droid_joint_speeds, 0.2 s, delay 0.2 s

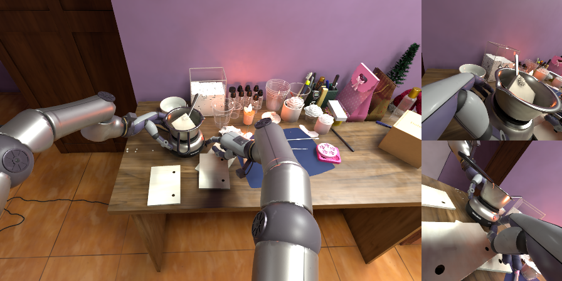R joints -3 77 34 39 40 -79, 751 -52 6, 20 27 -94, 58 74 33, 0, tips 36 86 104, 30 125 132, 5 28 84, -11 25 77. L joints 5 70 44 48 31 -22, 770 134 47, 10 -76 -64, -99 -14 0, 93, tips 17 3 137, 28 -107 138, 5 -106 138, -16 -102 134. Camera 215 -134 634, 68 16 -71, 25 -97 2

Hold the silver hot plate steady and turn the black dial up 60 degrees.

[0.00, 0.02, -0.04, -0.02, 0.02, 0.02, 1.00, 0.000, 0.000, 0.000, -0.005, -0.003, 0.002, 0.000, 0.000, 0.000, 0.000, 0.000, 0.000, 0.00, 0.00, 0.00, 0.00, 0.00, 0.00, 0.26, 0.000, 0.000, 0.000, 0.000, 0.000, 0.000, 0.000, 0.000, 0.000, 0.000, 0.000, 0.000]
